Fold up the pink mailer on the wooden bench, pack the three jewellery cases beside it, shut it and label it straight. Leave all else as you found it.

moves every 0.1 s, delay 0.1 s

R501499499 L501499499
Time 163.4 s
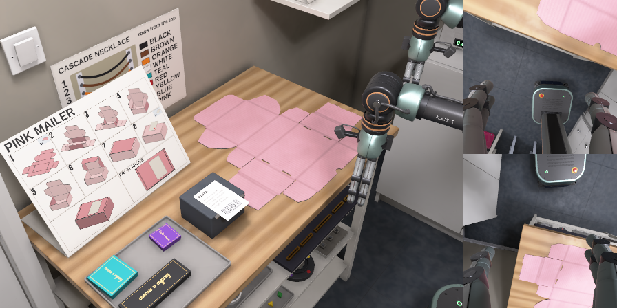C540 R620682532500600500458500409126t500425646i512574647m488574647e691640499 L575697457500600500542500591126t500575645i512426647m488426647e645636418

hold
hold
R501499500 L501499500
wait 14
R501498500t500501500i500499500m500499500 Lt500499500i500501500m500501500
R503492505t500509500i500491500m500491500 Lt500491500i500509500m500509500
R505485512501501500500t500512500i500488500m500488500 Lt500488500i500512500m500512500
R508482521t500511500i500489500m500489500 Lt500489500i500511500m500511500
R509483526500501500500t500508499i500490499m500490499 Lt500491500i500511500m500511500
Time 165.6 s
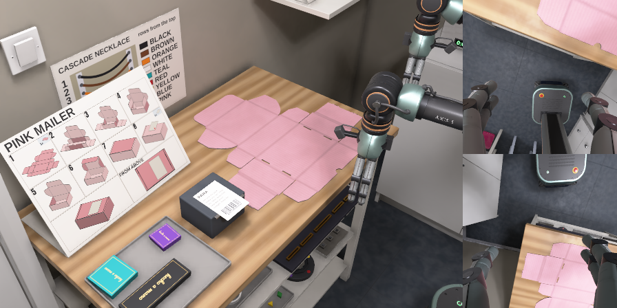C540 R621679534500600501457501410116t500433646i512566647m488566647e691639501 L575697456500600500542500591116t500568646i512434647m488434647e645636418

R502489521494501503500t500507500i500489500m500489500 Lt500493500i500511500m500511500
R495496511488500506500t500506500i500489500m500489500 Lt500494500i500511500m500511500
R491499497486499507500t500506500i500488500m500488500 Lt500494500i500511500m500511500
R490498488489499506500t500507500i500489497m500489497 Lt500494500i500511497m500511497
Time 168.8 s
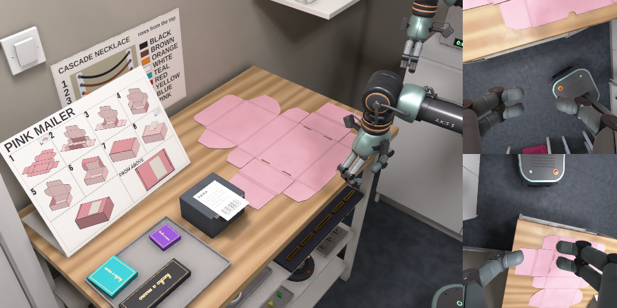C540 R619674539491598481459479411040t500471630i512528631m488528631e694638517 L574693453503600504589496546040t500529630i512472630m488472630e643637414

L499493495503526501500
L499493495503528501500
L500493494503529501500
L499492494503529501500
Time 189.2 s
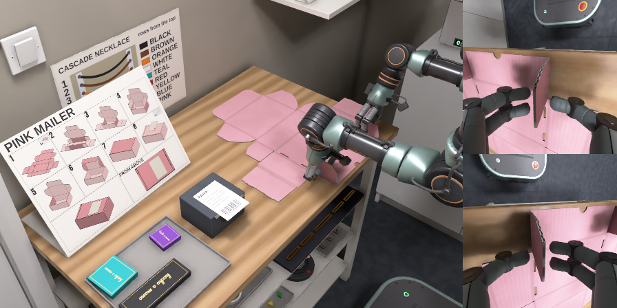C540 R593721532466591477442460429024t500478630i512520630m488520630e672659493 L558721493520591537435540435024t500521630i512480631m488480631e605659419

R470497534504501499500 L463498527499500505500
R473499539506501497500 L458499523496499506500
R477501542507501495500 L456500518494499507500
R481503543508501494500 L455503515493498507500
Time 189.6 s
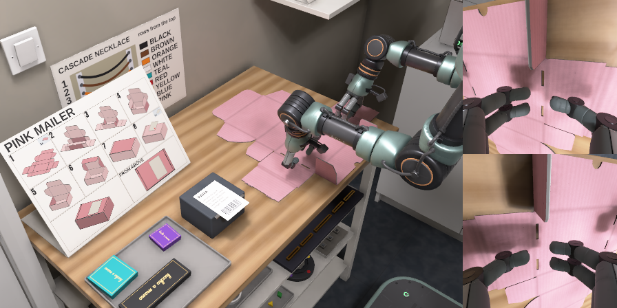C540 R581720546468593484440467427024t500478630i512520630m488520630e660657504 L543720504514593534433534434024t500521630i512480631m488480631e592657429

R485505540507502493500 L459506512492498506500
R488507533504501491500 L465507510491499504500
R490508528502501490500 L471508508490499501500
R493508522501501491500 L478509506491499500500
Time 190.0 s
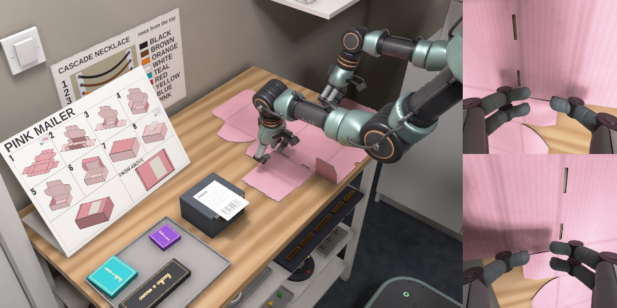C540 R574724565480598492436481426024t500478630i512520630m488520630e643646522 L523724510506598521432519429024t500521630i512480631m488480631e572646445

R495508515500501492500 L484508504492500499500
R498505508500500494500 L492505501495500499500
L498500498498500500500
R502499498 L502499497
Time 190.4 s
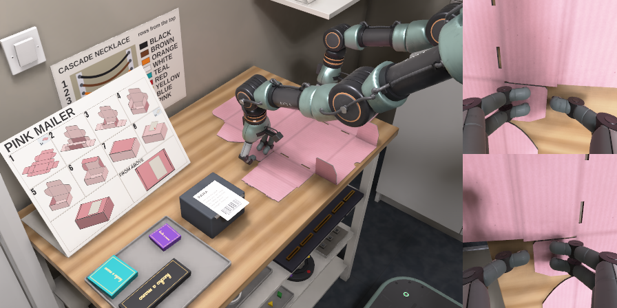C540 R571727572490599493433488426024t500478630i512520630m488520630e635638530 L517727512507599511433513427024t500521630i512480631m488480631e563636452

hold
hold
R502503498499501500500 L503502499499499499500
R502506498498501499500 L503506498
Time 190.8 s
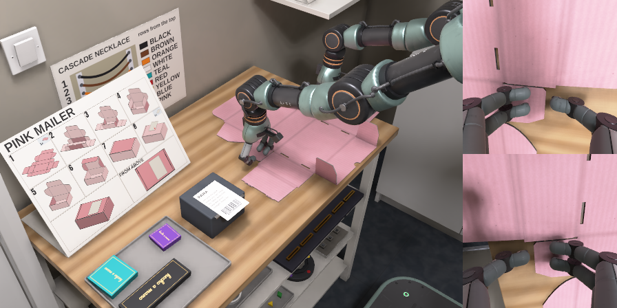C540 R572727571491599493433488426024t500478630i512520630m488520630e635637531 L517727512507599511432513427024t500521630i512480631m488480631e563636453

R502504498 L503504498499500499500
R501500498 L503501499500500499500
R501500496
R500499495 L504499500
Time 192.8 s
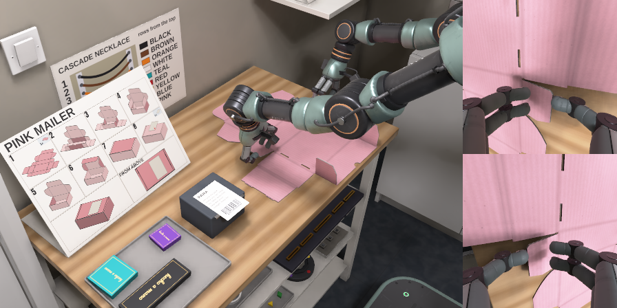C540 R570722569468591473440459432025t500478630i512520630m488520631e644642533 L519722514524591534437541434025t500522630i512480631m488480631e562641444

R496493493 L507493504
hold
Rt500502501
L504501502t500499502
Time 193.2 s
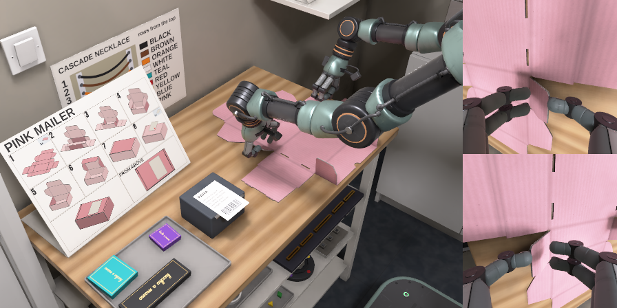C540 R569720568466590474441458431021t500482627i512520630m488520631e645643531 L520719514523591536437542435020t500518627i512480631m488480631e563643443

Rt500500502 Lt500500503
R497498495t500499503 L506498503t500501503
R496495493500500501500t500499503 L507495505501501500500t500502503
R494492491500500502500t500499503 L509493507502501500500t500502503
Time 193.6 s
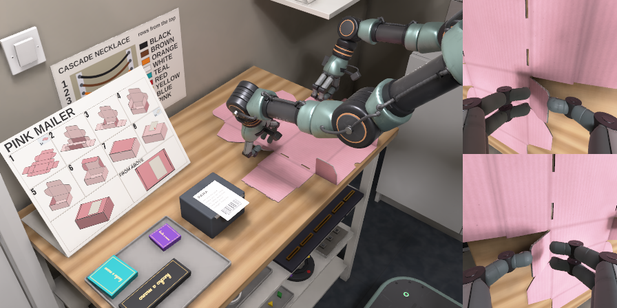C540 R569719567466590474441458431021t500481628i512520630m488520631e645644530 L520719515523591536437542435021t500518628i512480631m488480631e564643442

R493491490500500502500t500499503 L510491508502500500500t500502503
R492492489500500502500t500498503 L511492510502500501500
R491493488500500503500t500498503 L512493510502500501500t500502503
R490494487 L513494511502500500500
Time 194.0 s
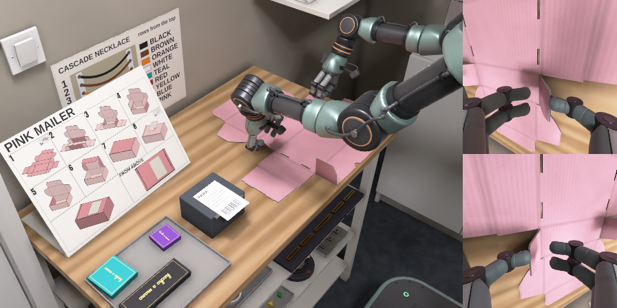C540 R567715565464590475442457431022t500481629i512520630m488520631e646645528 L523715517522590538436542436022t500520629i512480631m488480631e567645442

R489496486500499502500 L514496513503500500500
R487499483500499507500t500497503 L515500514507501500500
R485503481500499512500 L518504516511502500500t500504503
R485508480498498514500t500495504 L519508517514502499500
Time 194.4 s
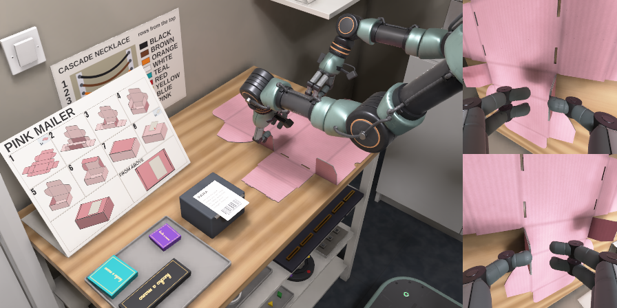C540 R562712559459588475445454430021t500482628i512520630m488520631e645647523 L528712523521588543435545439020t500518628i512480631m488480631e571647443

R485509481496497515500t500496502 L517509517516503498500t500505503
R487508484495496515500 L515508514516504497500t500502501
R491509485496496516500 L514509510516504497500t500501500
R495508489497496515500t500500499 L510508506515503497500
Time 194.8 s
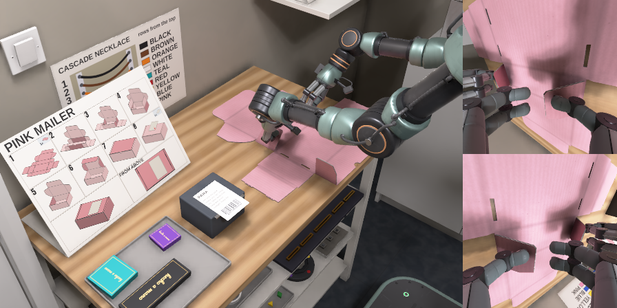C540 R554717551441574468461439431026t500477632i512520630m488520631e647649521 L536717531527574561434561455026t500524632i512480631m488480631e574649441

R498507493497497513500 L506507503513503498500t500499499
R498505496498498508500t500501499 L504505502509502499500t500499499
R498505496499499504500t500501499 L504505502t500499499
R497504496 L505504503502501500500t500498499
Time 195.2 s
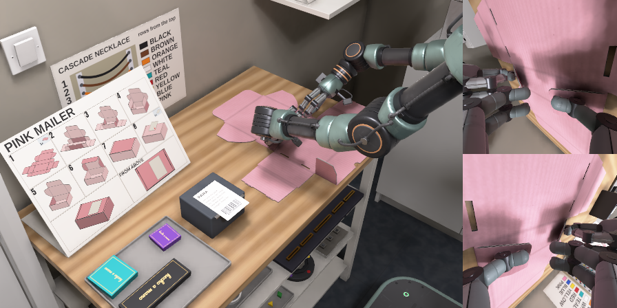C540 R552719548432563463474432432026t500477631i512520630m488520631e647648523 L538719533531563571434568468026t500523631i512480631m488480631e572648441

R498503495t500501499 L505503503t500498499
R499503496 L504503502
R499502497 L503502501499500500500t500499499
R501498500500501496500 L501498499495499500500
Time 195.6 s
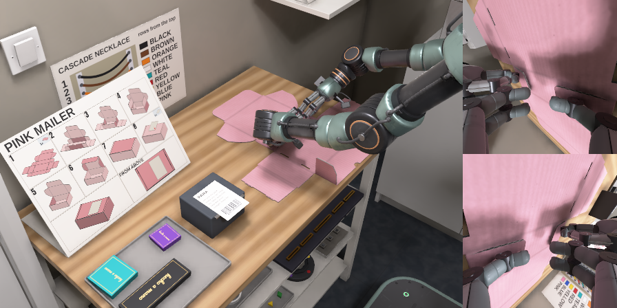C540 R551721547431562463475432432024t500479629i512520630m488520631e646647524 L539721534531562572434569470023t500520629i512480631m488480631e571646442

R504492504501502492500 L497493496491497500500t500501500
R509485511503503488500 L490485490487496502500
R515482515504504484500 L485481483484496503500
R519486520505505482500 L482486479483495503500
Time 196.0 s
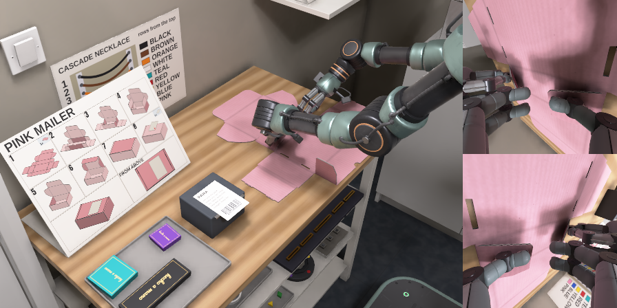C540 R554717551439573467463438431024t500479629i512520630m488520631e648649521 L536717531527573563434561457023t500521629i512480631m488480631e574649441

R520493522506505483500 L480493478483495504500
R517496515510504492500 L487496482491496509500
R514495506514503502500 L495495486500497515500
R518495501517503506500 L501495482504498517500
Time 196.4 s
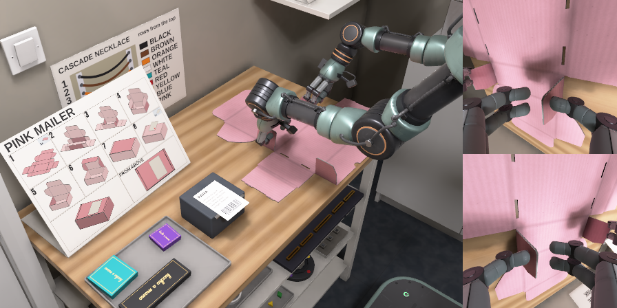C540 R561715558452585478449453428024t500479629i512520630m488520631e649650520 L529715524517585550433547443024t500521629i512480631m488480631e575650440

R524495502516503505500 L500495476504498517500
R531499505511503498500 L497499468497497511500
R537503510506503490500 L494502462490496504500
R542506513502503486500 L491506457486496501500
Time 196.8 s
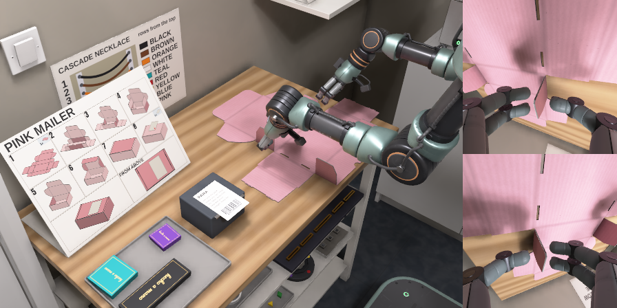C540 R571714560448585499447467422024t500479629i512520630m488520631e661656509 L528714513496586552426533441024t500521629i512480631m488480631e588656429

R545508514500504485500 L490508454485497499500
R543510513499503485500 L491509456485497497500
R540512511497502484500 L492512459484497496500
R535517511495502483500 L492517464484498494500
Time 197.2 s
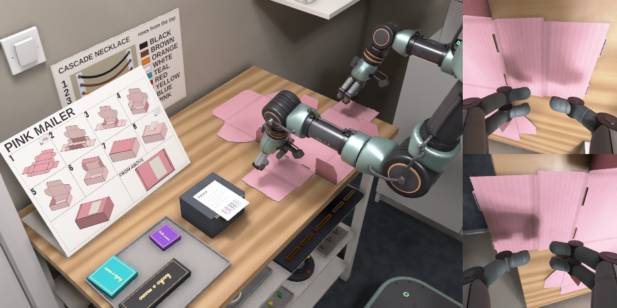C540 R590718566467595502438480424024t500479629i512520630m488520631e668657511 L524717494495595532430520431024t500521629i512480631m488480631e586657422

R528521511494501484500 L492521471484499492500
R519518509494500487500 L493519480488500493500
R511512505496500491500 L496512488492500496500
R506505501 L499505494496500498500
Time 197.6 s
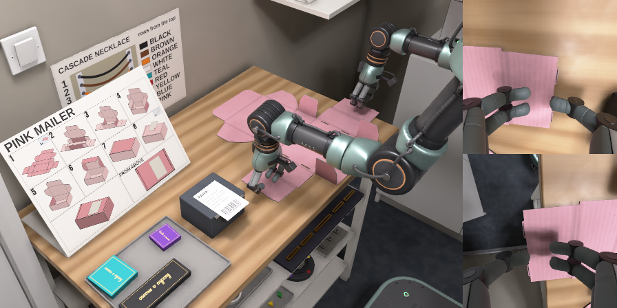C540 R603726571489599494433489427024t500479629i512520630m488520631e666655519 L520726481504599511433511427024t500521629i512480631m488480631e578655423

R503501499
R502499499
hold
L501500500
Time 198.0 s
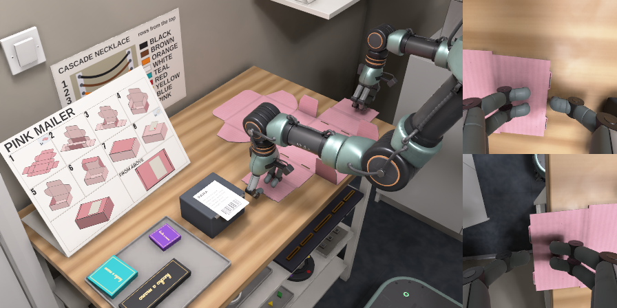C540 R604728571493600493433490427024t500479629i512520630m488520631e665655520 L520727479506600507433509426024t500521629i512480631m488480631e576655424

hold
R500499500 L500500500
R500499500 L500500501
hold
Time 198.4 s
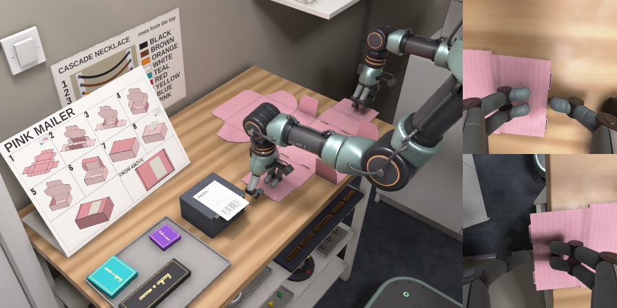C540 R604728571493600493433490427024t500479629i512520630m488520631e665655520 L520728479506600507433509426024t500521629i512480631m488480631e576654424

hold
hold
R499500499t500492500i500508500m500508499 L502501499t500508501i500492500m500492500
R499502499 L503502500
R499502498m500507500 L503502501499500500500
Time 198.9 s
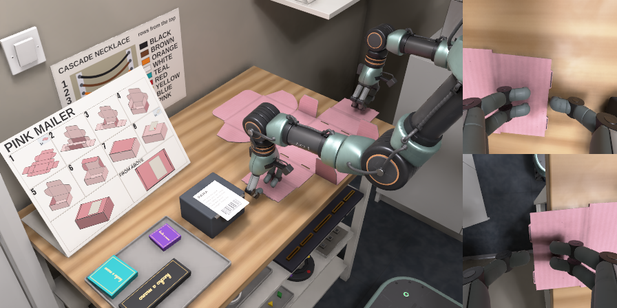C540 R604728571493600493433490427026t500478629i512521630m488521631e664655521 L520728480506600507433509426026t500522629i512479631m488479631e576654424

R499502497 L503502502t500503500
R499502497 L503502501
R499501497 L502501501
R499501497 L502501500
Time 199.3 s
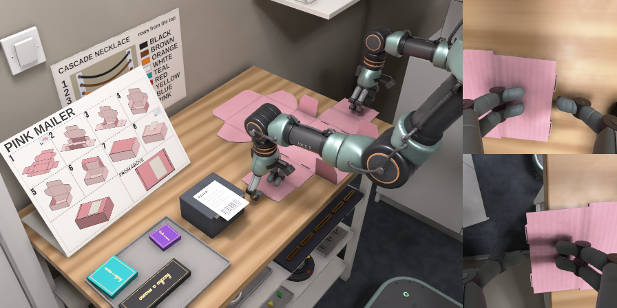C540 R603729571493600493433490427040t500471629i512528630m488527631e663655520 L521729480506600506433509426039t500529630i512473631m488473631e577654426

R499501498 L502501500
R499500498 L502501501
R499499498 L503501502
R498499497 L504501503
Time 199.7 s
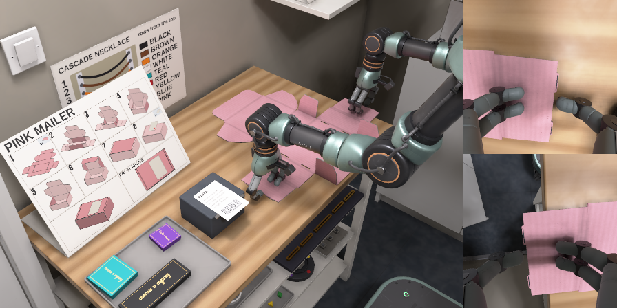C540 R602730570493600493433490427040t500471629i512528630m488527631e663655520 L521730481506600506433508426040t500529629i512473631m488472631e577654426

R497499496 L505501503
R497499496 L505500503
R498499497 L505500503
R499498497499500500500 L504500502501500499500
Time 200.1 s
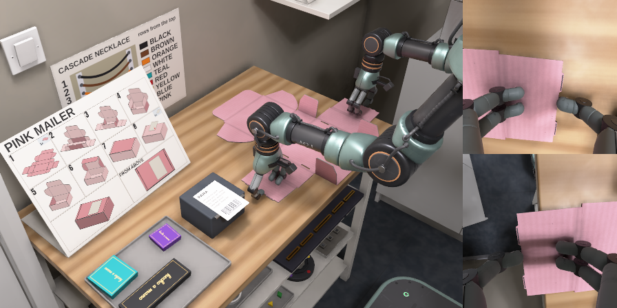C540 R601730569493600493433491427041t500470629i512528630m488528631e662655519 L522729482506600506433508426041t500530629i512473631m488472631e578654427

R499498497498500501500t500502500 L504499501502500498500t500497500
R500496498497500503500 L503497501504500497500
R500494499495500505500t500504499 L503495501506500495500t500495500
R500492499494500507500t500505499 L502492500508500494500t500494499
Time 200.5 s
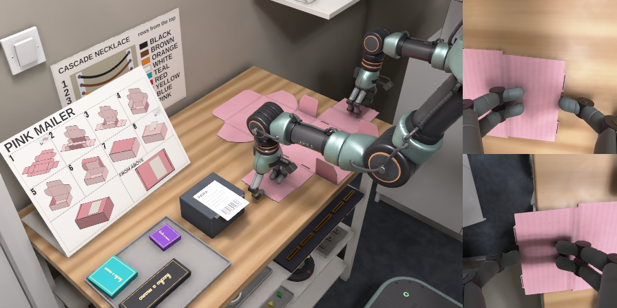C540 R601729568491599491433488427043t500468630i512528630m488528631e663655520 L523729482508599508433511426043t500532630i512473631m488472631e577654426

R500491498493500509500t500506498 L502491500510500494500
R501490498491499512500t500507498 L502490500513500492500t500493498
R500488497490499514500 L502488501514501491500t500493497
R498487496494500510500t500508498 L503487503511501495500t500492497
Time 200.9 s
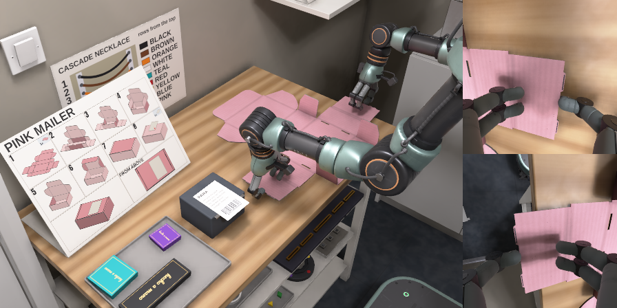C540 R601725569479596481436472429043t500467630i512528630m488528631e668654524 L523726482517596522435528429043t500532631i512473631m488472631e574654420

R496488494498500506500t500508498 L505487505507500500500t500492497
R495488493501500505500t500509498 L507488506505500502500t500492497
R495489492502500504500t500509498 L507489506504500502500
R496494493501500503500t500509498 L506493505t500492498
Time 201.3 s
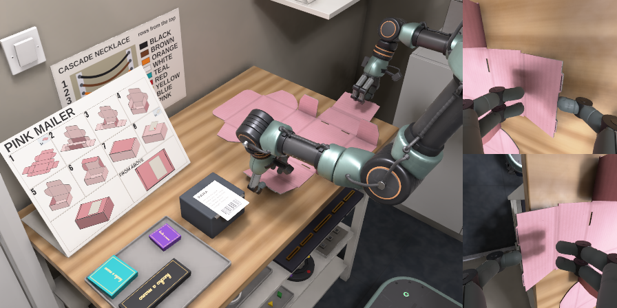C540 R601720568469593478439463429042t500469630i512528630m488528631e674655524 L523720483519593532435536433041t500530629i512473631m488472631e574655415

L505498504
Rt500507499 Lt500494500
hold
Lt500495501
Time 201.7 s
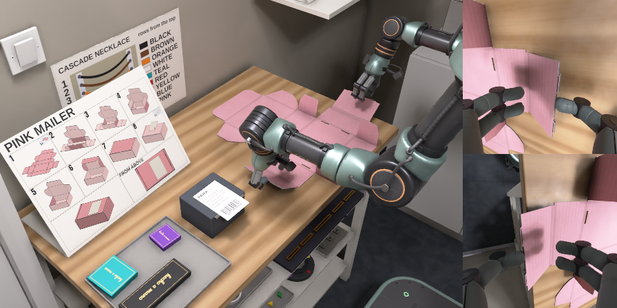C540 R600718568468593480440464429038t500472628i512528630m488528631e675655523 L524718484517593533434536434038t500528627i512473631m488472631e575655414

R496499493500500501500t500505501 L506499504502500501500
R494496491502500502500 L508496507502500503500t500496502
R492494488504501503500t500504502 L510495509502499504500
R490494487506501503500t500503502 L512494511502499506500
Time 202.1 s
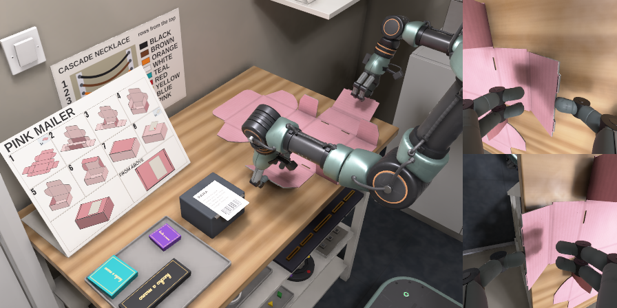C540 R599716567467593483441466427038t500473628i512528630m488528631e676656520 L525717484514593534433534434038t500528628i512473631m488472631e578656413

R489495486506501503500 L513494513503499507500t500496502
R488497485506501503500t500501503 L514496514503499507500
R488499485506501501500 L514498515501499506500t500498503
R488500485505501500500t500498505 L515500515499499504500t500501504
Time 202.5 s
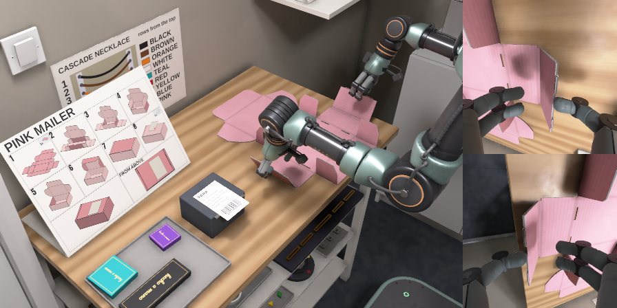C540 R596713563463593493441471425035t500476627i512528630m488528631e675658513 L528713488503593536431528434035t500525627i512473631m488472631e585658414

R490508487502501497500t500496505 L512508512497499501500t500503505
R493519492499502494500t500494505 L507519508494499499500t500505505
R495530494500502493500t500492506 L506530506493499500500t500508507
R497540494502502492500t500488509 L505540504493498502500t500513510
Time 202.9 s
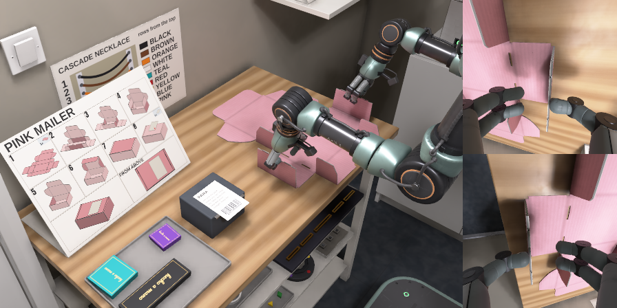C540 R592713559467594499439477425031t500480624i512528630m488528631e669658507 L532713493498595532430522432029t500519624i512473631m488472631e591658421

R495533497504501495500t500491505 L502533505495498503500t500510505
R497519497503501498500t500496501 L503519504497499503500t500505500
R500508495 L505508501500500501500
R501499495500500501500t500500499 L505498500t500500498
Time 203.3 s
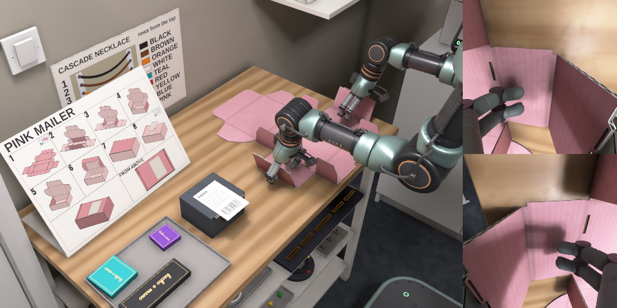C540 R590727558475597503435485425044t500467633i512528630m488528631e664658504 L533728495494597524431514429043t500532632i512473631m488472631e593658426

R500494495498499502500t500501499 L504494500502501498500t500499498
R498490497497499503500t500503498 L503490502503501498500t500497498
R497488497497499503500t500504498 L503488503504501497500t500496498
R497486496496499504500t500505497 L504485504504501497500t500495498
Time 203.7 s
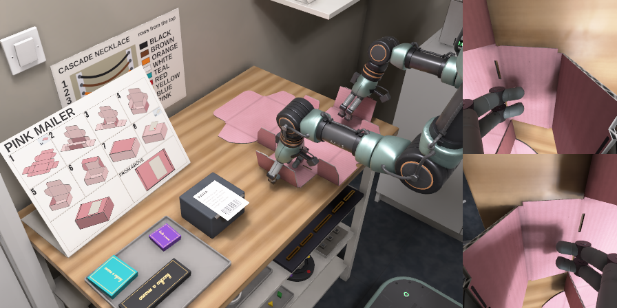C540 R590725556472596500437482425044t500466632i512528630m488528631e665658504 L534725495497596526431517430044t500534631i512473631m488472631e593658425

R497484494496499504500 L505484504504501496500t500495498
R496483493496499504500t500505498 L506483505505501496500t500494498
R494484492495499505500t500506498 L507483506505501496500t500494498
R493483491494499505500 L509484508506501495500t500494498
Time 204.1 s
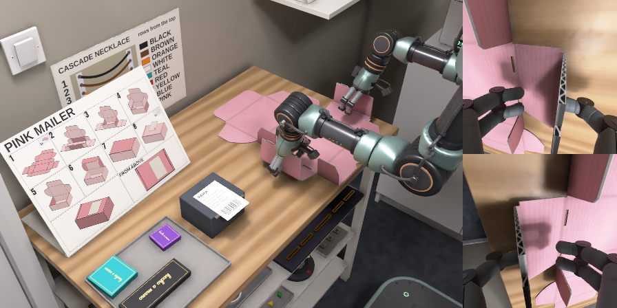C540 R588719554468594495439475425043t500467630i512528630m488528631e667658504 L536719497502595532431525432043t500532630i512473631m488472631e593658424

R493485490494498505500t500507498 L509485509506502495500t500494499
R491486490495498505500 L510486509505502495500
R491487489495499504500 L510487510505501495500t500496500
R491488489495499505500 L510488510505501495500t500497500
